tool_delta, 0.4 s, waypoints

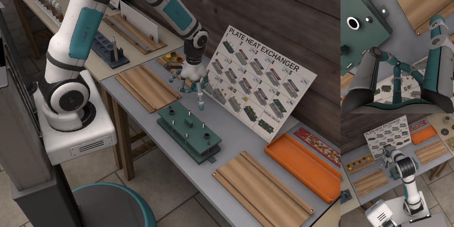R 101 778 898, 2 100 2, 81 -3 58, 10, tips 0 -12 132, 98 -32 141, 8 11 133, -8 10 133, -97 -31 141. Base. Camera 886, 1 71 70, 100 -2 0

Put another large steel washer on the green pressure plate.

R388457499502499502490t500502498i500500500m498498498r501499498l500500500 B500500500
